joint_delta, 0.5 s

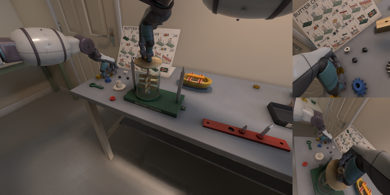R joints 149 12 -88 95 84 -69 49, 692 252 217, 0 0 -100, 77 64 0, 23, tips 22 35 153, 34 76 155, 9 80 154. L joints -27 106 58 87 92 -46 8, 805 587 -1, 0 0 -100, -100 8 0, 12, tips 26 -35 133, 26 -78 135, 9 -56 78. Torso joints 261. Base. Camera 260 39 372, 71 36 -61, 45 -89 0

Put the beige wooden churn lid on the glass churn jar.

R483504484518475516518485t501514496i498493498m500494498 L499500500500500500500488t500494498i501506498m500501501 B500500500
